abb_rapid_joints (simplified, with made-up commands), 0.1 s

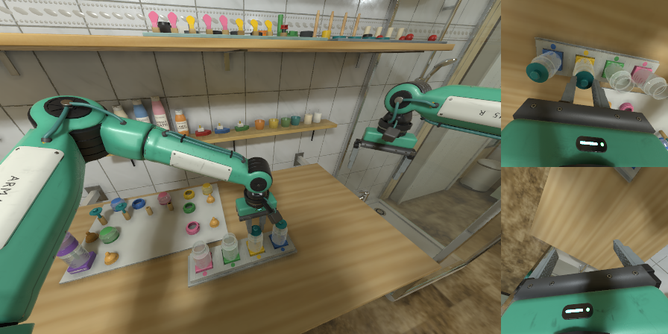R joints 131 54 -122 96 -67 91 -116, 581 -364 1167, 0 0 -100, 47 88 0, 110. L joints 111 15 -113 108 106 -68 104, 486 -6 1001, 0 0 -100, -32 95 1, 30. Torso joints 648. Base. Camera 145 0 1459, 83 2 -55, 3 -100 0
T_ROB_R: MoveAbsJ [131.4,53.9,-122.0,96.0,-66.9,90.6,-116.4], v10, fine, tool0;
T_ROB_R: g_MoveTo 110.0;
T_ROB_L: MoveAbsJ [111.5,15.3,-113.1,108.2,105.6,-68.4,104.3], v10, fine, tool0;
T_ROB_L: g_MoveTo 30.4;
Set_torso [648.4];
Set_base [0.0,0.0,0.0];

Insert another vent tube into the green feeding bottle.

T_ROB_R: MoveAbsJ [131.4,53.8,-122.0,96.1,-66.9,90.7,-116.3], v10, fine, tool0;
T_ROB_L: MoveAbsJ [112.8,17.2,-111.8,108.7,107.0,-70.1,102.9], v150, fine, tool0;
Set_base [0.3,0.0,0.0];
